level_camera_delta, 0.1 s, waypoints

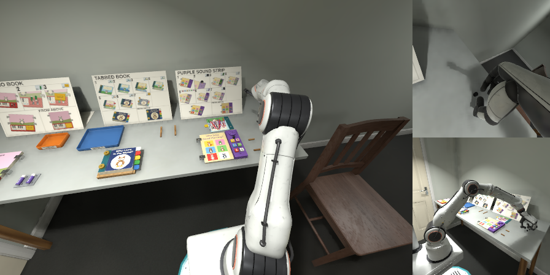R 365 619 770, -1 100 -1, 84 1 55, 6, tips 25 47 154, 25 87 157, 9 62 105, -14 57 94, -30 56 84. Base. Camera 639, 0 70 71, 100 0 0

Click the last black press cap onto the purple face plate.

R499501501501500499501t500500500i500500500m500500500l500500499 B500500500
